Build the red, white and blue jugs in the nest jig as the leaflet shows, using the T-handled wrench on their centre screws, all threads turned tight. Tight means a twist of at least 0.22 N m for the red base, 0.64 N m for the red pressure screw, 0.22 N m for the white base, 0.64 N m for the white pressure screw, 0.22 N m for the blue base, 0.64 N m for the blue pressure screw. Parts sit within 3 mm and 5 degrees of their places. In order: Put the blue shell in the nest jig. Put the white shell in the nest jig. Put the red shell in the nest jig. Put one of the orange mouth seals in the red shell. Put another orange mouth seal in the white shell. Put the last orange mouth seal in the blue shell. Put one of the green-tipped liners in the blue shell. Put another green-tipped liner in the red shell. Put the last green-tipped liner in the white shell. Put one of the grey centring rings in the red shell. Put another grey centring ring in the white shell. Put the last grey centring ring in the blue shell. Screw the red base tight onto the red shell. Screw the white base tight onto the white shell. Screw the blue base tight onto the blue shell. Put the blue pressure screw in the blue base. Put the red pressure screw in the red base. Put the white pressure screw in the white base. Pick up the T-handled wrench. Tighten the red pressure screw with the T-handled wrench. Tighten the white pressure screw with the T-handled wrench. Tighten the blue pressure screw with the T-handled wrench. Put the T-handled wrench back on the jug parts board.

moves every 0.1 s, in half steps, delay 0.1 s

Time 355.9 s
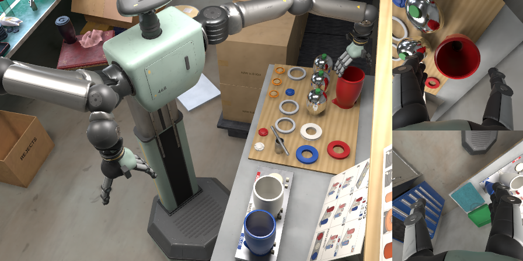C550 R427735398500600500578500562126t500425645i523574647m500574647r477574647e360654433 L643821590500600500598500520126t500573645i523428646m500428647r477428647e573723583

hold
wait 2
L494496498
L492496498
hold
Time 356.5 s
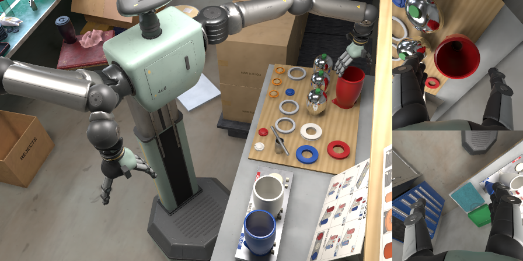C550 R427735398500600500578500562126t500425645i523574647m500574647r477574647e360654433 L643821590500600500598500520126t500573645i523428646m500428647r477428647e572723584

hold
hold
L496506501
L493516502
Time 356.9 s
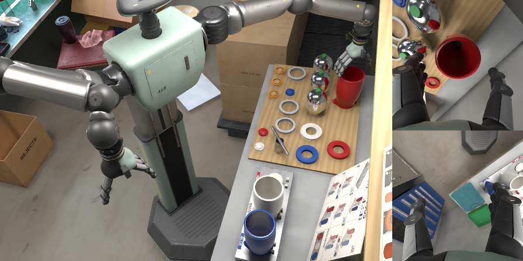C550 R427735398500600500578500562126t500425645i523574647m500574647r477574647e360654433 L643821590500600500598500520126t500573645i523428646m500428647r477428647e572723584

L492528504
L492536504
L495534503
L497526501
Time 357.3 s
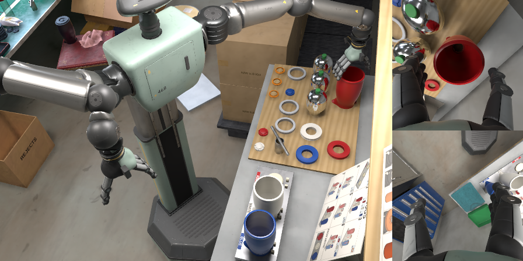C550 R427735398500600500578500562126t500425645i523574647m500574647r477574647e360654433 L642828590500600500598500520126t500573645i523428646m500428647r477428647e573727582

L497516501e503506490
L496508501e501502496
L496502499e501500498
hold
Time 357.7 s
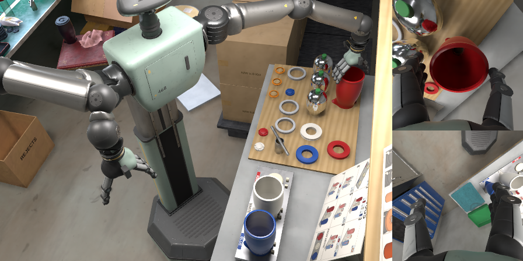C550 R427735398500600500578500562126t500425645i523574647m500574647r477574647e360654433 L642832590500600500598500520126t500573645i523428646m500428647r477428647e573728582

hold
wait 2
L497498501t500497500i500504500m500504500r500503500
L499500502t500493500i500508500m500507500r500506500
Lt500490500i500510500m500510500r500509500
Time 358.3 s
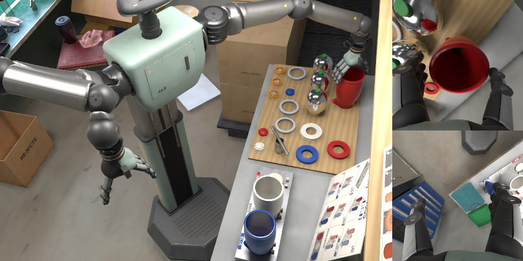C550 R427735398500600500578500562126t500425645i523574647m500574647r477574647e360654433 L642832590500600500598500520124t500572645i523430647m500430647r477430647e573728581

Lt500490500i500510500m500510500r500510500
Lt500491500i500510500m500510500r500510500
Lt500505500i500505500m500499500r500510499
Lt500506500i500505500r500499499
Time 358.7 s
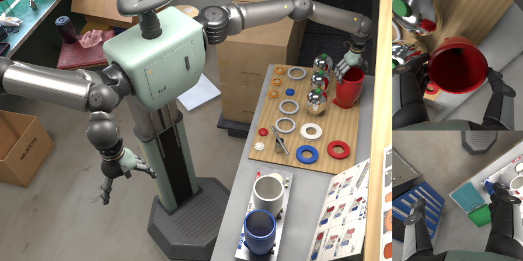C550 R427735398500600500578500562126t500425645i523574647m500574647r477574647e360654433 L642832590500600500598500520108t500564645i523443647m500439646r477442647e573728581

Lt500495502i500503501m500504501r500499500
Lt500480503i500508501m500512501r500506501
Lt500468502i500514501m500518502r500514502
Lt500467501i500518500m500519501r500516501
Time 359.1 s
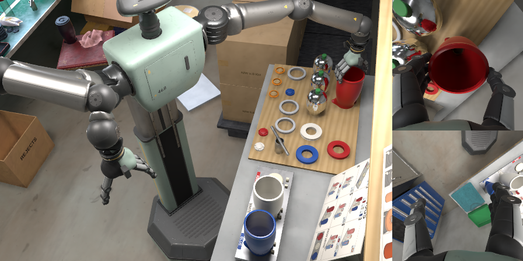C550 R427735398500600500578500562126t500425645i523574647m500574647r477574647e360654433 L642832591500600500598500520106t500564646i523444647m500440647r477443647e573728581

Lt500467500i500521500m500521501r500518501
Lm500522501
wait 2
L496484499
L495472494
L491462476
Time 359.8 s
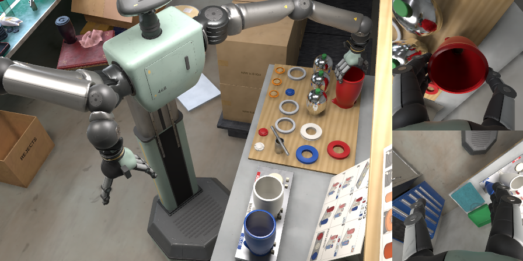C550 R427735398500600500578500562126t500425645i523574647m500574647r477574647e360654433 L642830590500600500598500520106t500563645i523445647m500440647r477443647e573726582

L485460453
L479466428
L473474407
L470482396
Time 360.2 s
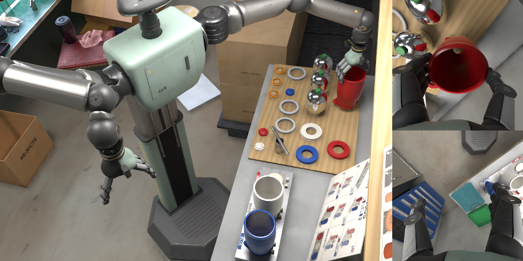C550 R427735399500600500578500562126t500425645i523574647m500574647r477574647e360654433 L639824578500600500598500520106t500563645i523445647m500440647r477443647e571721587

L470488396
L468494395
L468494395
L466496397497498501500
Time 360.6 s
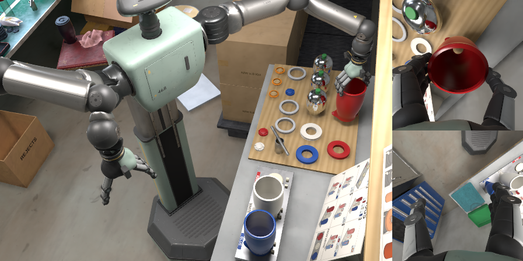C550 R427735398500600500578500562126t500425645i523574647m500574647r477574647e360654433 L633822556500600501598500520106t500563645i523445647m500440647r477443647e572720584

L465498399
L463498398e518496455
L461496397500500500500e516494450
L458496401e516498450
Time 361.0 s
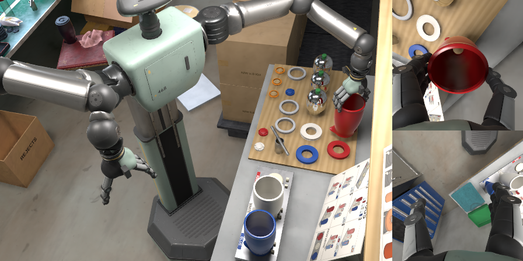C550 R427735398500600500578500562126t500425645i523574647m500574647r477574647e360654433 L626822533500600500598500521105t500563645i523445647m500440647r477443647e575720576

L453496405e513498452
L443492410
L432484417498498499500
L418474436
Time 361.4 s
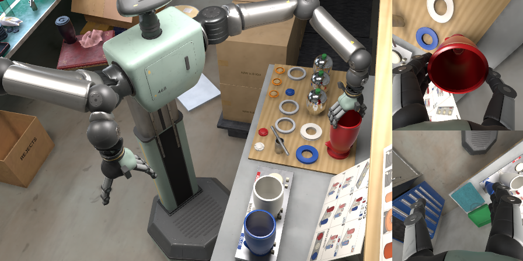C550 R427735398500600500578500562126t500425645i523574647m500574647r477574647e359654433 L615822512500600500598500521105t500563645i523445647m500440647r477443647e577720568

L410464454
L406456466499500502500
L407450470
Re505500497 L409448471e501474490
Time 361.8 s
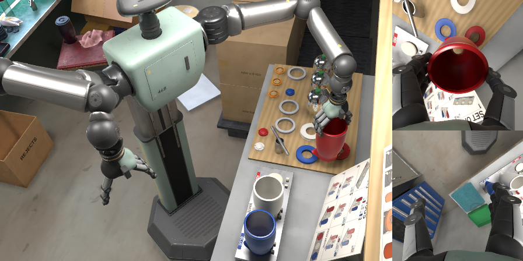C550 R427735398500600500578500562126t500425645i523574647m500574647r477574647e359654433 L596814503500600500598500522105t500563645i523445647m500440647r477443647e577718569

L409448469e502456475
L408448466e502444467
L408450466e502454461
L407456464500498500500e502458454
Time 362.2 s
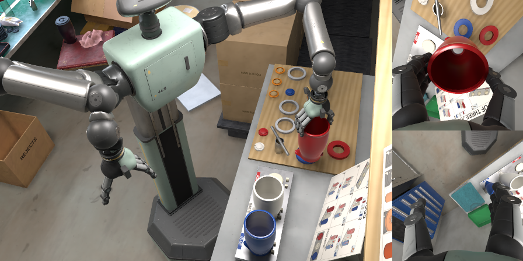C550 R427735398500600500578500562126t500425645i523574647m500574647r477574647e360654433 L577803495500600500598500522105t500563645i523445647m500440647r477443647e577708564

L405466463e500458441
L407482462e499470430
L412498461501500503500e500484427
L422524467
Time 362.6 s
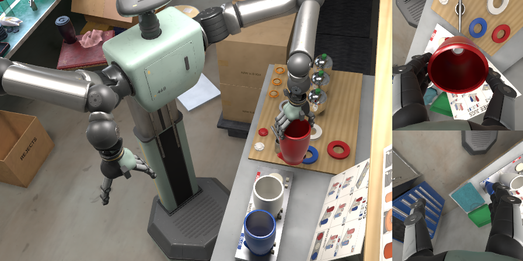C550 R427735398500600500578500562126t500425645i523574647m500574647r477574647e360654433 L557798487501600500597499523105t500563645i523445647m500440647r477443647e577701550

L439546474
L455566482
L470576488
L482572496
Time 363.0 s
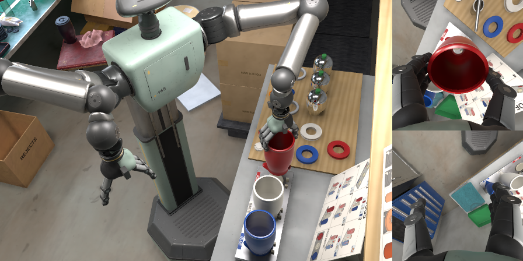C550 R427735398500600500578500562126t500425645i523574647m500574647r477574647e360654433 L545809481500600501597500523105t500563645i523445647m500440647r477443647e577708538

L492558499
L497538501
L499524502
hold
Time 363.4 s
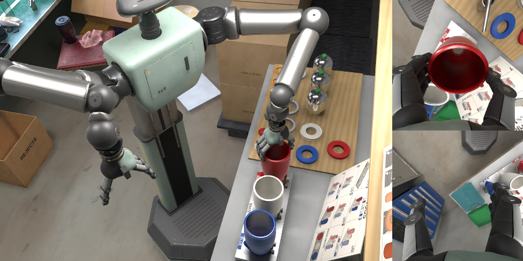C550 R427735398500600500578500562126t500425645i523574647m500574647r477574647e359654433 L543821481500600501597500523105t500563645i523445647m500440647r477443647e577714535

L499500502
hold
hold
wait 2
L501498504
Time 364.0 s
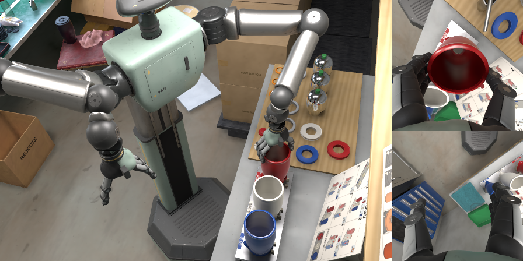C550 R427735398500600500578500562126t500425645i523574647m500574647r477574647e359654433 L543822481500600500597500523105t500563645i523445647m500440647r477443647e577714535

hold
hold
L499498502
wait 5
L499502502500498500500
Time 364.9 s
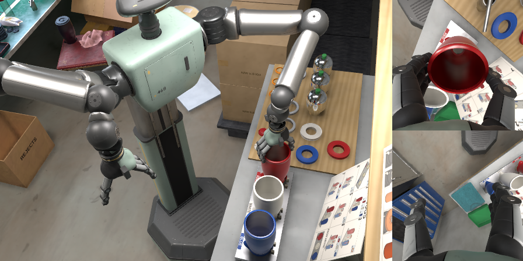C550 R427735398500600500578500562126t500425645i523574647m500574647r477574647e359654433 L543822481500600500597500523105t500563645i523445647m500440647r477443647e577714535

L499506502
L501508504500498500500
L501508504
L499508502
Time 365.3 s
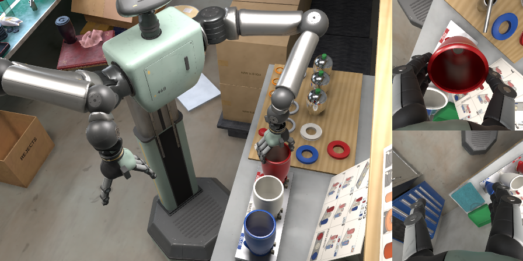C550 R427735398500600500578500562126t500425645i523574647m500574647r477574647e359654433 L544824481500600500597500524105t500563645i523445647m500440647r477443647e577715535

L497510501
L497510501
L499508502
L499508502
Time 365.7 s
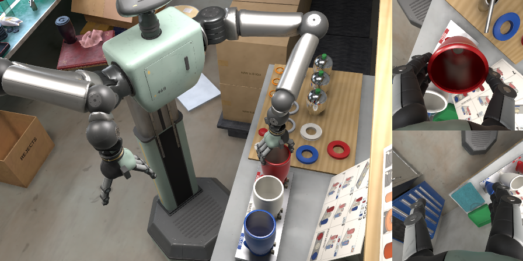C550 R427735398500600500578500562126t500425645i523574647m500574647r477574647e359654433 L544826481500600500597500524105t500563645i523445647m500440647r477443647e577717535

L499510504
L499510504
L499508502
L499508502500498500500
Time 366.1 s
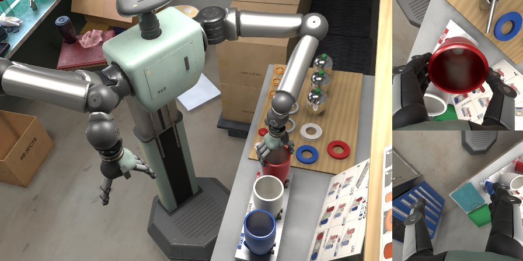C550 R427735398500600500578500562126t500425645i523574647m500574647r477574647e359654433 L544829481500600500597500524105t500563645i523445647m500440647r477443647e577718534

L499510504
L499510504
L499510502
L499510504
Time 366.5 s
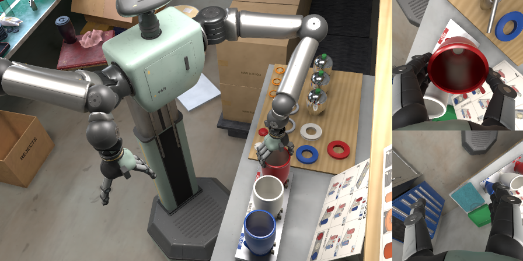C550 R426735398500600500578500562126t500425645i523574647m500574647r477574647e359654433 L544830481500600500597500525106t500564645i523445647m500440647r477444647e577720534

L499498504i500519500r500516500
hold
L501498503
hold
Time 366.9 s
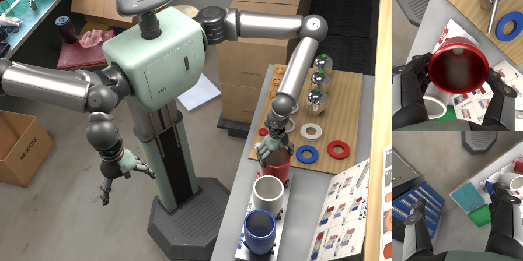C550 R427735398500600500578500562126t500425645i523574647m500574647r477574647e360654433 L544830481500600500597500525106t500564645i523446647m500441647r477444647e577720534

hold
hold
L499500502t500481502i500510501m500512501r500508501
Lt500498500i500501500m500501500r500501500
Lt500501500i500499500m500499500r500499500
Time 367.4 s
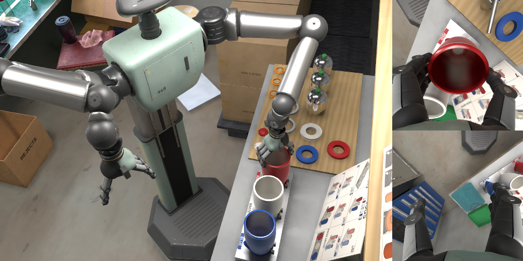C550 R426735398500600500578500562126t500425645i523574647m500574647r477574647e359654433 L544830481500600500597500525108t500565645i523444647m500439646r477443646e577720534

L499496504
L499484504t500500501i500499500m500500501r500499500
L499472502t500500501m500499500
L499470502t500504500i500496500m500496500r500496500
L499474504t500506500i500489500m500493500r500491500
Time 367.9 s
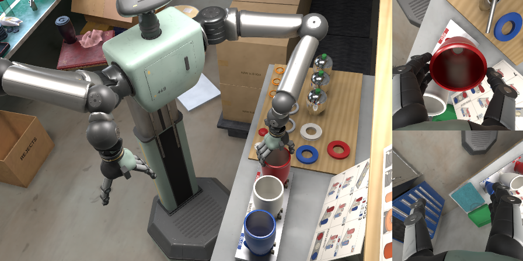C550 R427735398500600500578500562126t500425645i523574647m500574647r477574647e359654433 L544827481500600500597500525111t500567645i523443647m500438647r477441646e577717535

L499484502t500508499i500486500m500491500r500489500
Lt500505500m500492500r500490500
Lt500502500i500494500m500496500
Li500498500m500499500
